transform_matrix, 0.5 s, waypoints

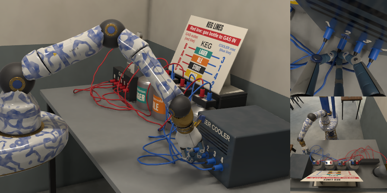R 628 -221 826, 43 14 -89, -12 -97 -22, 3, tips 0 -13 148, 5 4 148, -6 5 147. Base. Camera -122 -1206 1478, 45 83 -33, 89 -46 6
matrix: 0.895 -0.121 0.429 0.628 -0.200 -0.969 0.144 -0.221 0.398 -0.215 -0.892 0.826; gripper: 0.003; thumb: 0.000 -0.013 0.148; index: 0.005 0.004 0.148; middle: -0.006 0.005 0.147
base: 0.000 0.000 0.000

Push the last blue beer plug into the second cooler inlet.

matrix: 0.856 -0.118 0.504 0.638 -0.210 -0.969 0.130 -0.220 0.473 -0.217 -0.854 0.827; gripper: 0.000; thumb: 0.000 -0.002 0.142; index: -0.007 -0.004 0.139; middle: 0.004 -0.003 0.140
